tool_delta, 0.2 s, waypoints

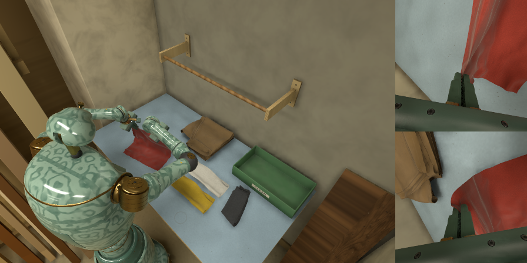R -216 1012 973, 21 89 40, -61 44 -66, 2. L -411 1013 1069, 19 89 41, -41 45 -79, 3. Base. Camera 1158, -2 70 71, 100 2 0

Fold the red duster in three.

R499497524504499496502 L500497524504500500497
